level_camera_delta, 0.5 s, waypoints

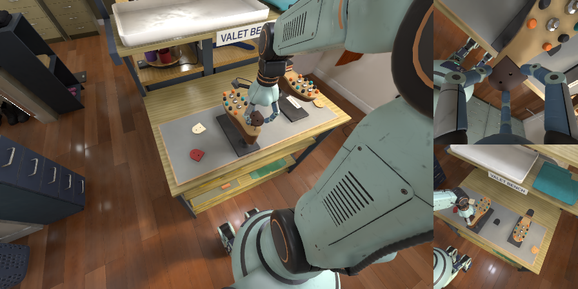R 143 427 393, 1 100 0, 78 -1 62, 58, tips 0 -36 147, 32 19 146, -33 19 146. Base. Camera 661, 0 84 54, 100 0 0

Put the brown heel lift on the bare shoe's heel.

R501515502498499501485t500505499i493496499m508496498 B500500500
